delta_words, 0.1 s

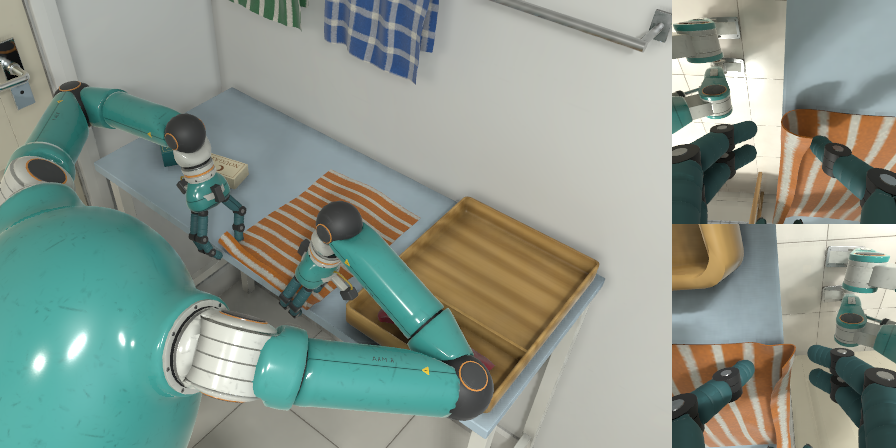R -49 938 816, -25 95 19, -65 -2 -76, 46, tips 0 -35 146, 12 28 147, -12 30 147. L -208 937 955, 24 94 -22, 66 1 75, 46, tips 0 31 146, 12 -31 147, -12 -32 147. Base. Camera 966, 1 68 73, 100 -1 0

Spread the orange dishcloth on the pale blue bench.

R left 1 up 2 near 2 tipnear 1 open 14t500495499i500510499m500508500 L left 1 up 2 near 2 tipnear 1 tipleft 1 open 15t500508499i500492499m500494499
